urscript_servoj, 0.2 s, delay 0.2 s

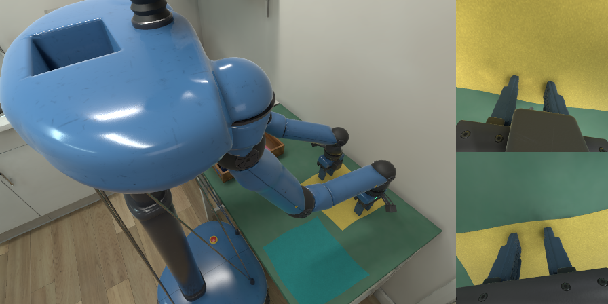R joints 9 24 69 0 -93 -97, 572 -291 13, 0 -1 -100, -100 3 0, 34. L joints -32 46 30 0 -76 -60, 578 -91 13, 0 1 -100, -100 3 0, 38. Torso joints 679. Base. Camera -97 -540 920, 30 63 -71, 87 -49 -7
servoj([0.1490, 0.4124, 1.2129, -0.0058, -1.6240, -1.6928]) # right
rq_move(163) # right
servoj([-0.5548, 0.8025, 0.5280, -0.0057, -1.3325, -1.0409]) # left
rq_move(153) # left
set_torso([0.679])
set_base([0.000, 0.000, 0.0000])

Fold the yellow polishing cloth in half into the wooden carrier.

servoj([0.1529, 0.4173, 1.1961, 0.0028, -1.6126, -1.6964]) # right
rq_move(179) # right
servoj([-0.5517, 0.8059, 0.5115, 0.0025, -1.3158, -1.0460]) # left
rq_move(178) # left
